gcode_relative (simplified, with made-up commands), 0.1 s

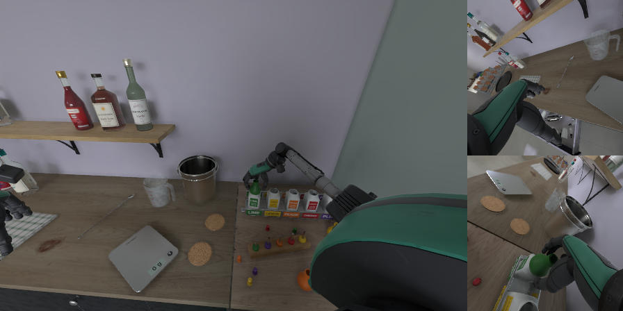R 505 -489 152, 0 0 -100, 73 69 0, 54, tips 15 12 124, 24 81 125, 7 82 125, -10 41 65, -22 39 59. L 572 207 321, 0 0 -100, -100 0 0, 96, tips 15 12 123, 21 -106 124, 4 -106 125, -13 -107 122, -28 -104 102. Base. Head -36 29. Camera 76 -53 656, 71 -51 -49, -58 -81 0

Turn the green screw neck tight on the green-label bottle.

T1 G91 G1 X0.0 Y-0.1 Z-1.7 A0.0 B0.0 C0.0 S46.1
T1 M100 (thumb) 0.1 1.5 0.0
T1 M100 (index) 0.0 -2.8 0.0
T1 M100 (middle) 0.0 -2.8 0.0
